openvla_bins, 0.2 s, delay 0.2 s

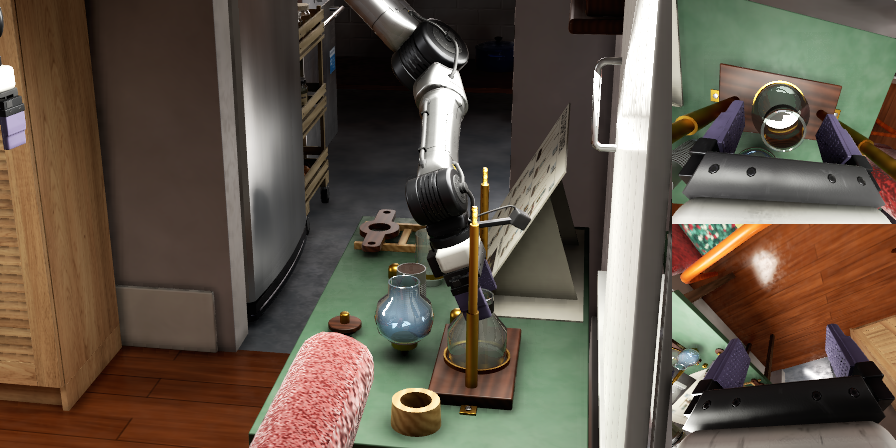R -519 -132 1664, 3 93 36, -90 -14 42, 94. L 217 112 1689, 40 88 25, -21 36 -91, 89. Base. Camera 845, -3 -93 -36

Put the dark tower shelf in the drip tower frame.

128 128 128 128 128 128 255 127 114 123 129 126 129 241 128 128 128
